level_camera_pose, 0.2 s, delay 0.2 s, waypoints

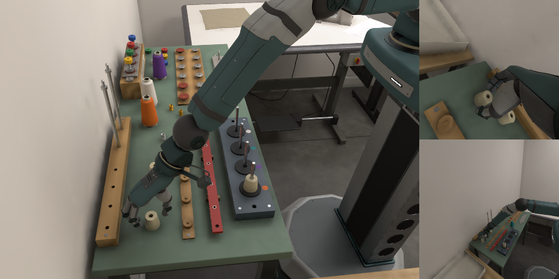R -134 649 451, 0 100 0, -91 0 -42, 49, tips 15 15 125, 22 79 125, 4 79 125. Base. Camera 1513, 0 67 74, 100 0 0
R467662363500600500409500458049t500500500i500500500m500500500 B500500500

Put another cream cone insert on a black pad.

R467662363500600500409500459026t502515499i501490499m500490498
